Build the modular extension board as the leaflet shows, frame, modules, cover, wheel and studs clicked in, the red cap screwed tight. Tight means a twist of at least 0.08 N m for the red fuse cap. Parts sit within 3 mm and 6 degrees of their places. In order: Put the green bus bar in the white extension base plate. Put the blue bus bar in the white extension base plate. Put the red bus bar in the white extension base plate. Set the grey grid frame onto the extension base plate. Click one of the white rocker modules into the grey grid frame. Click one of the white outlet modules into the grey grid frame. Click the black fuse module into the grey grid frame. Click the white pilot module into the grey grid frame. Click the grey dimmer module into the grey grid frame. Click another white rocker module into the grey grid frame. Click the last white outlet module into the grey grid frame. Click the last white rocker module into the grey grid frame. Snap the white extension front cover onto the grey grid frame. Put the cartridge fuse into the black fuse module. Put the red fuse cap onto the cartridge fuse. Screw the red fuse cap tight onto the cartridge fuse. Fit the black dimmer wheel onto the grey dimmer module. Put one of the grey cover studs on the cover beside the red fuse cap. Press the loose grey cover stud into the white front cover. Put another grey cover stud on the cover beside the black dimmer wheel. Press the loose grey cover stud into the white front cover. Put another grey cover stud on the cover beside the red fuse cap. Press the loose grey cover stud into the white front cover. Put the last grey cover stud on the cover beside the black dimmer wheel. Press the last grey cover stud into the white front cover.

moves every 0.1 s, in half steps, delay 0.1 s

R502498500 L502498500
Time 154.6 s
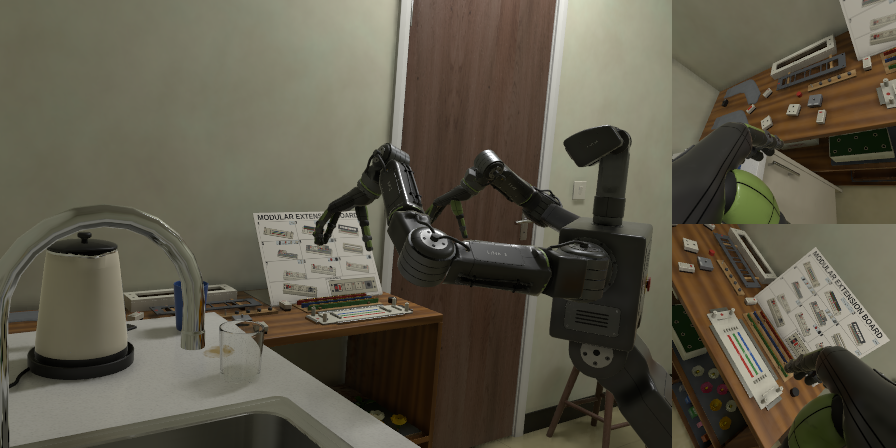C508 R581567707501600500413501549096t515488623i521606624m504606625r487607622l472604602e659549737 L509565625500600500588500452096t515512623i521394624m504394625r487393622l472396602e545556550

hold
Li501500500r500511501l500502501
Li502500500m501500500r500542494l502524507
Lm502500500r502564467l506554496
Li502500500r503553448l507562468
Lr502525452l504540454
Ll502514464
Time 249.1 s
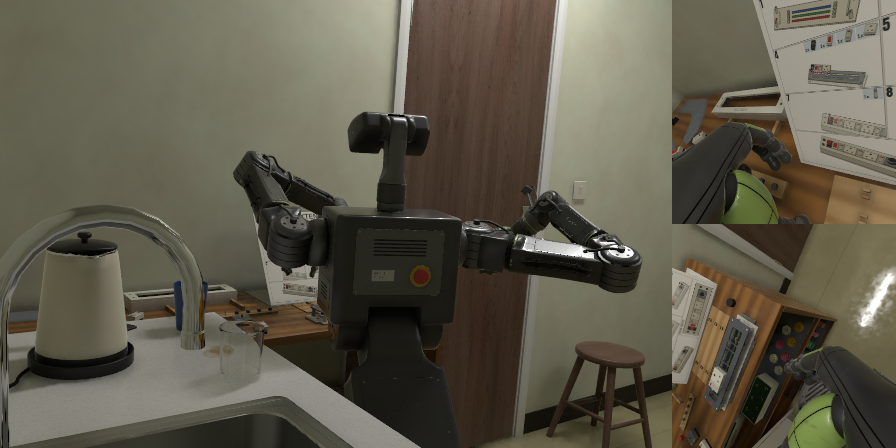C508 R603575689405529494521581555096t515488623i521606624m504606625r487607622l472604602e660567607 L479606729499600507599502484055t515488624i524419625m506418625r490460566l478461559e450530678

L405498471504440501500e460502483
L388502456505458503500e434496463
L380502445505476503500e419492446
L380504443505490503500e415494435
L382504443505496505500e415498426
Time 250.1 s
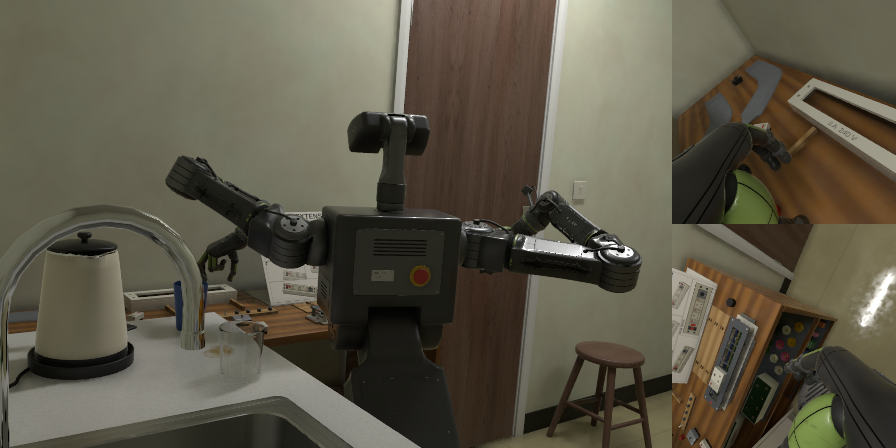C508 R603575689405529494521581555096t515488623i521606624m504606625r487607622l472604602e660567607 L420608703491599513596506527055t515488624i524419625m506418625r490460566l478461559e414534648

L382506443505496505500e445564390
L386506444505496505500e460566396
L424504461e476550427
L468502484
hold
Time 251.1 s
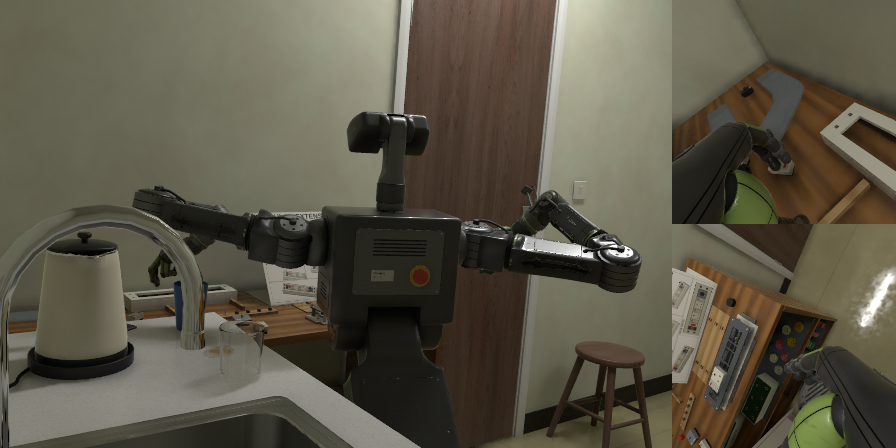C508 R603575689405529494521581555096t515488623i521606624m504606625r487607622l472604602e660567607 L394610690487598516595508530055t515488624i524419625m506418625r490460566l478461559e400551620

hold
hold
hold
L453500476502500502500
L404504453503498504500
L381506439505496503500
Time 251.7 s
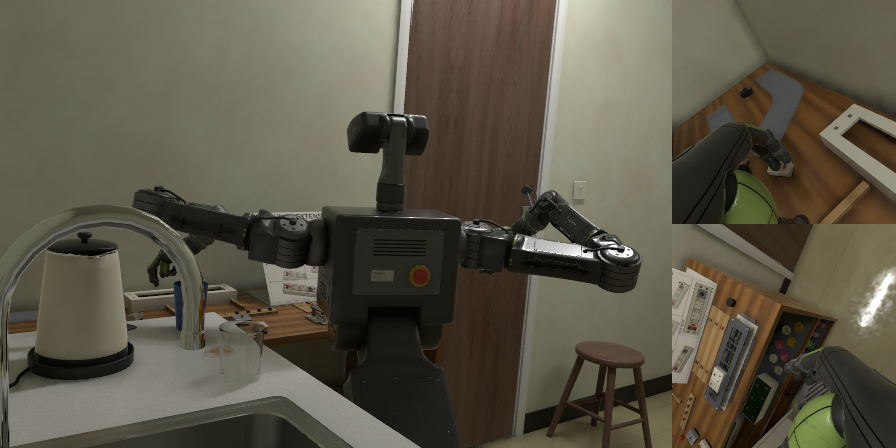C508 R603575689405529494521581555096t515488623i521606624m504606625r487607622l472604602e660567607 L391610689486598516595509530055t515488624i524419625m506418625r490460566l478461559e400553618

L379506441505496505500
L382506443505498505500
L382506445503498506500
L382506443503496506500
L383506442505496505500
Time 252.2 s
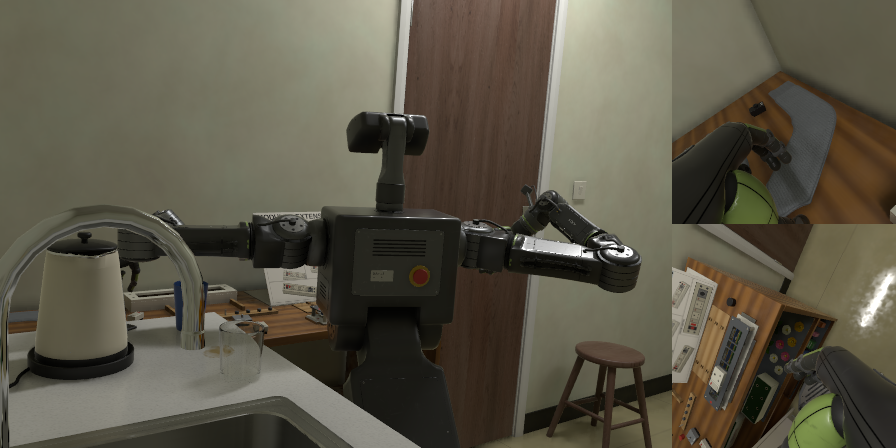C508 R602574688405529494521581555096t515488623i521606624m504606625r487607622l472604602e660567607 L359612673483597519594510533055t515488624i524419625m506418625r490460566l478461559e400565597

L383506442505498505500
L382504445505498507500
L382504445505496507500e502510498
L382504447505496505500
L382504447503498506500
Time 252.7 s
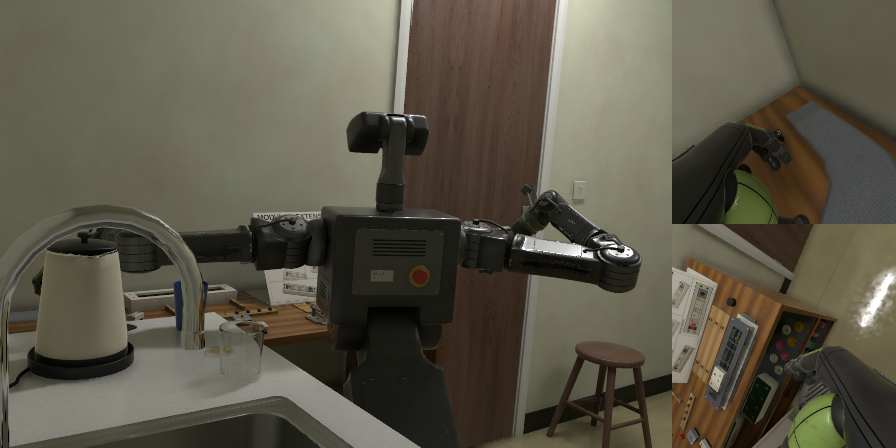C508 R602574688405529494521581555096t515488623i521606624m504606625r487607622l472604602e660567607 L328613657478595523593513536055t515488624i524419625m506418625r490460566l478461559e402568590

L386506446503498506500
L397512452505496505500
L409518460503496506500
Re498500500 L434526476503498506500e492492567
L468536492501500506500
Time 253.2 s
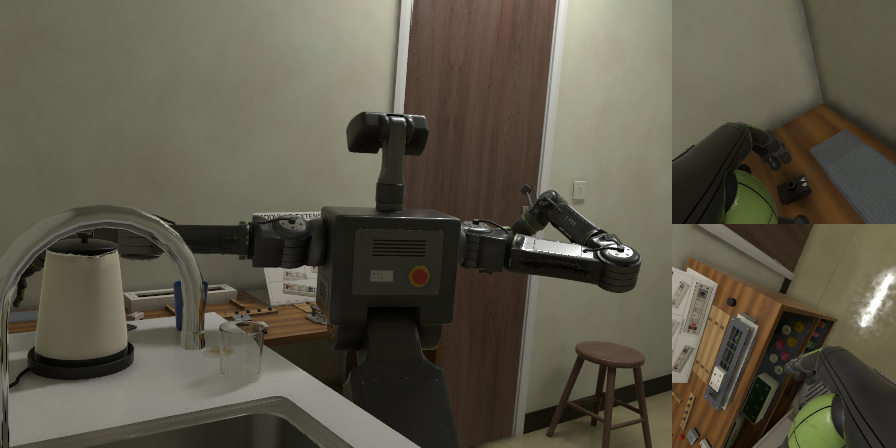C508 R602574688405529494521581555096t515488623i521606624m504606625r487607622l472604602e660567607 L299617643475594525591514539055t515488624i524419625m506418625r490460566l478461559e399563602

L489534498
L498514502
hold
hold
hold
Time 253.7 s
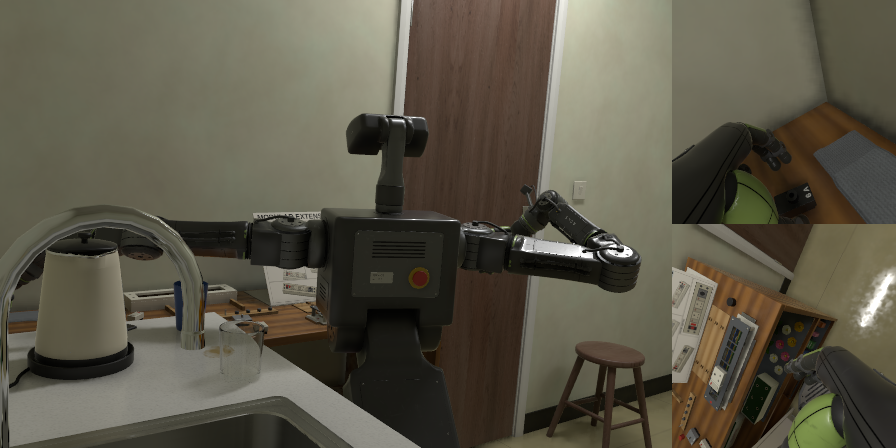C508 R602574688405529494521581555096t515488623i521606624m504606625r487607622l472604602e660567607 L295623641473593526591516539055t515488624i524419625m506418625r490460566l478461559e399564608

hold
hold
L503498504
hold
L501496504
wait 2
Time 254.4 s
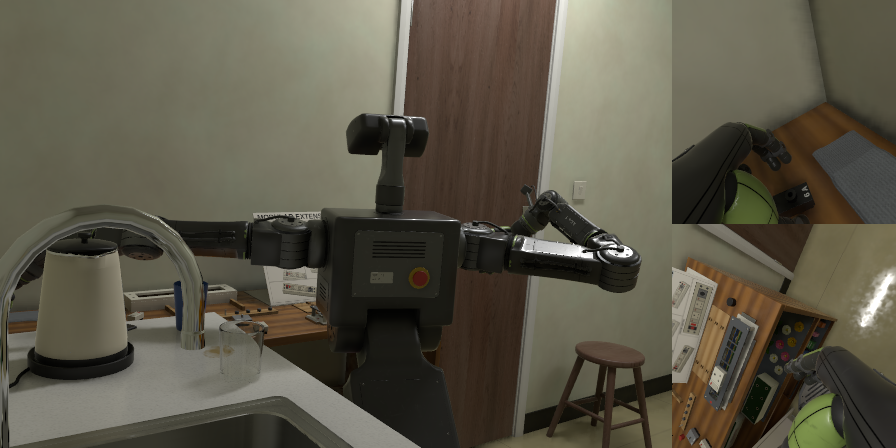C508 R602574688405529494521581555096t515488623i521606624m504606625r487607622l472604602e660567607 L295623641472593526591516539055t515488624i524419625m506418625r490460566l478461559e399564609

L504504499500498500500t500493500i500505500m500507500
L506510497t500489500m500510500
L504518499t500495500i500505500m500505500
L502524502t500496500i500504500m500505500
L503524504t499497500i500504500
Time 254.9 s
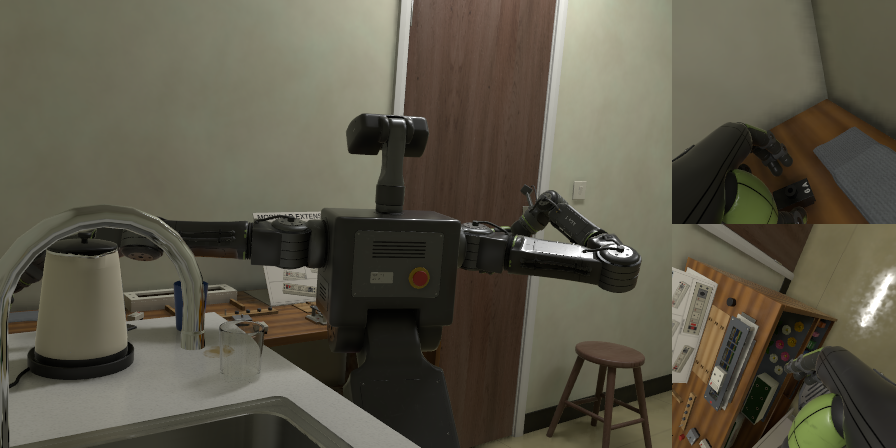C508 R602574688405529494521581555096t515488623i521606624m504606625r487607622l472604602e660567607 L295625641472593526590516539040t516480624i524423625m506426625r490460566l478461559e399565609

L500522502i500504500
L500512502t500493499i500504500m500504499
Lt500499500i500502500m500501500
Lt501492499i500503500m500504499r500500499l501500499
Lt500502501i500500501m500498501r500500501l501500500
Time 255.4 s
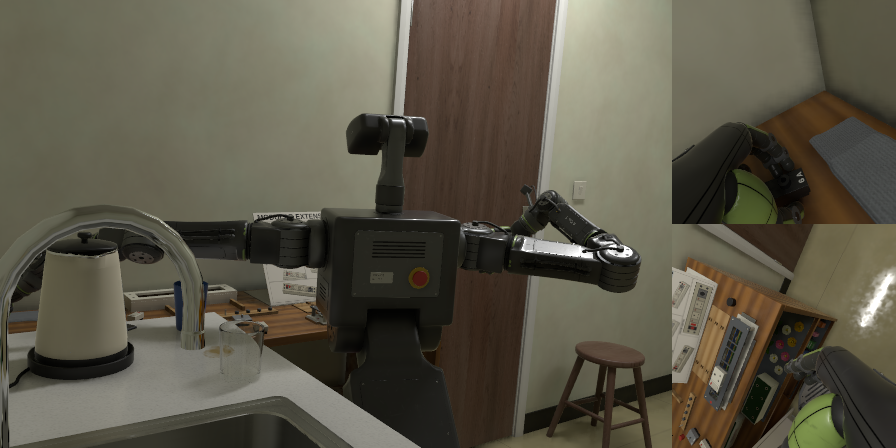C508 R602574689405529494521581555096t515488623i521606624m504606625r487607622l472604602e660567607 L295630641472593526591516539030t515475624i524429625m506430625r490460566l478461559e399566611

L502498502t500497500i500504500m500504500
Lt500498501i500504500r500500501l500500501
Lt500496500i500506500m500505500
Lt500496500i500505500m500504500e503506495
Lt500495500i500505500m500504500
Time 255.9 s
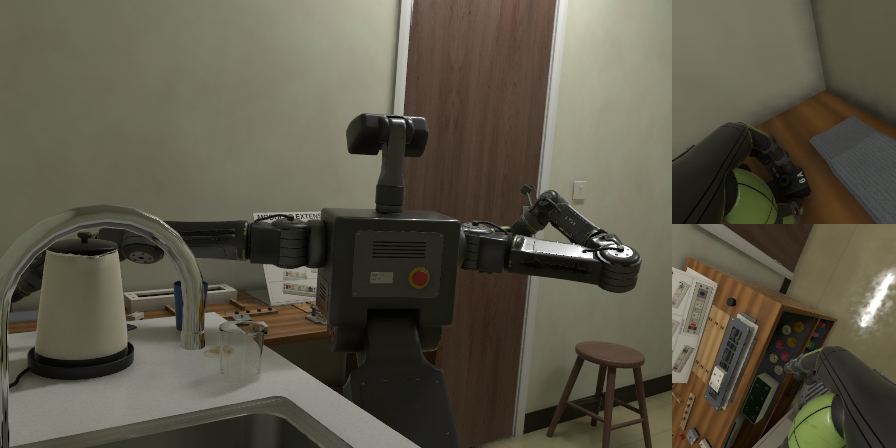C508 R602574688405529494521581555096t515488623i521606624m504606625r487607622l472604602e660567607 L295630641472593526590516539023t515472625i524434625m506434625r490460566l479461559e399566611

Lt500501500i500501500m500505500
Lt500493498i499504499m500503499r500500499
Lt502478492i498511496m499509496r500500497l500500498
Lt504464484i497517493m499514492l501500497
Lt504462482i498519493m499516492r500500497
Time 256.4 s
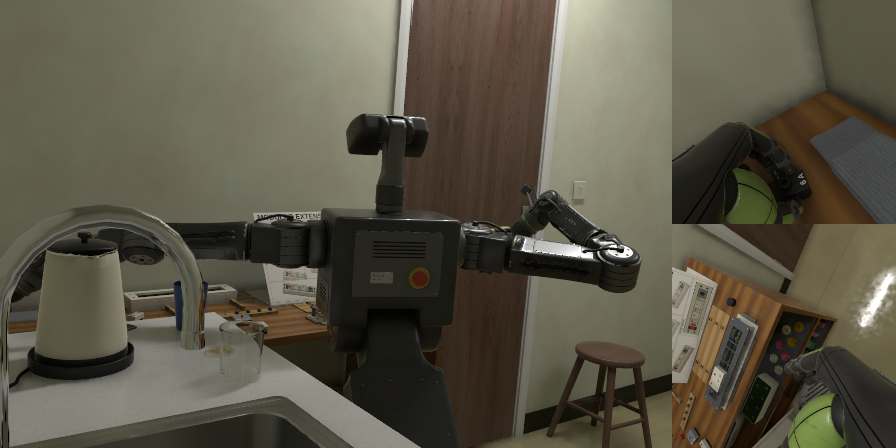C508 R602574688405529494521581555096t515488623i521606624m504606625r487607622l472604602e660567607 L295630641472593525590516539018t515471624i523437625m506437625r490460565l479461559e399567611

L500494502i498519493m499516492r500500497l501499497
L500472502r500500497
L503446504r500500497l500500498
L511422506r500500497l500500498
L525414516500502500500
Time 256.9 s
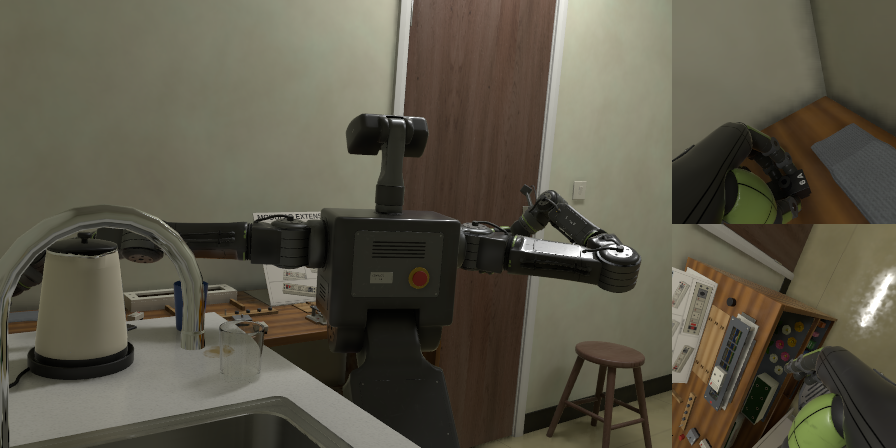C508 R602574689405529494521581555096t515488623i521606624m504606625r487607622l472604602e660567607 L295625641472593525590516539016t515469624i524437625m505438624r490460561l479460555e399565608

L556436538500506500500r500499497l500499498
L585466562500508500500
L599484575500510500500
L604490578500512500500r500499499l500499498
L606492578500512500500
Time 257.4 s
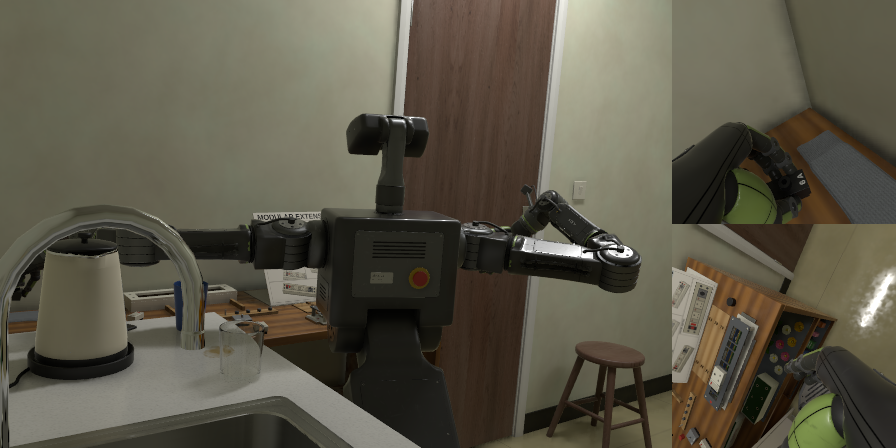C508 R602574688405529494521581555096t515488623i521606624m504606625r487607622l472604602e660567607 L311611653474593527592516535016t515469624i524437625m505438624r490459557l479459552e401566594

L606490578500510498500
L606492578500510498500r499499499
L604494578500512498500
L604494578500512498500
L606494580500512498500
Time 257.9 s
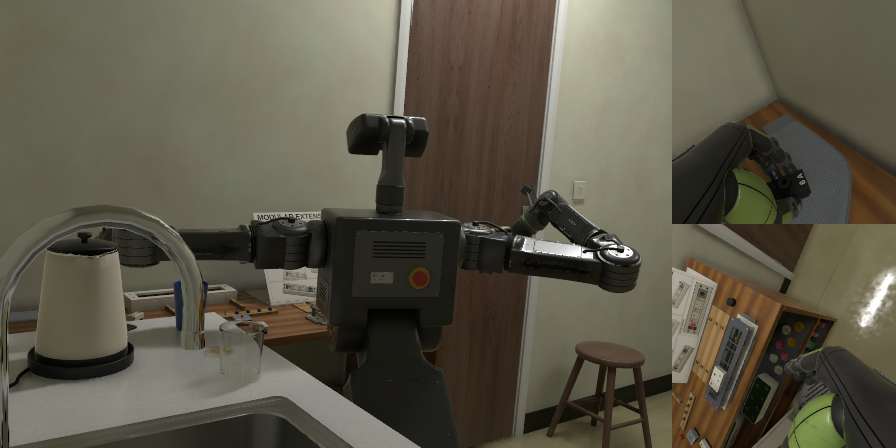C508 R602574688405529494521581555096t515488623i521606624m504606625r487607622l472604602e660567607 L339608673476592530595517526016t515469624i524437625m505438624r490458556l478459551e401566593

L606494580498512498500
L604492576498510498500
L604490576500510498500
L602492577500512498500e499478569
L602492577500512498500e502474575
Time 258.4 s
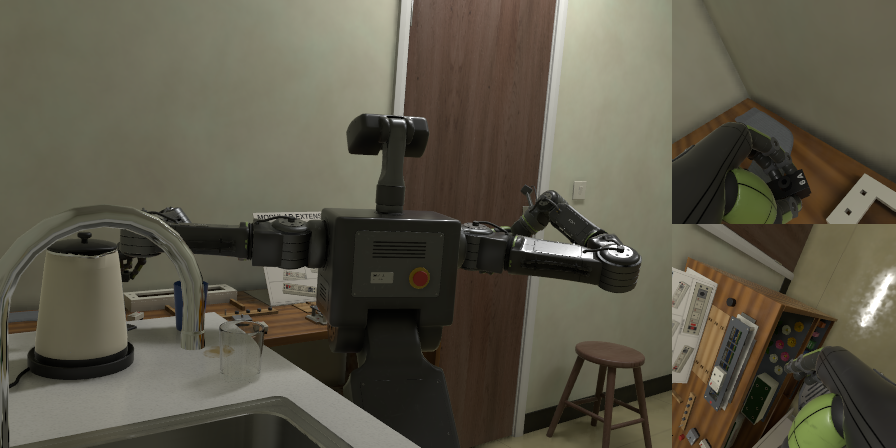C508 R602574689405529494521581555096t515488623i521606624m504606625r487607622l472604602e660567607 L366606693479592532597516517016t515469624i524437625m505438624r490458556l478459551e399562606

L603490574500514498500e506474578
L608492565500522500500
L610492555500534500500
L611498540500550498500i496520492r500499500
L610504524500564498500
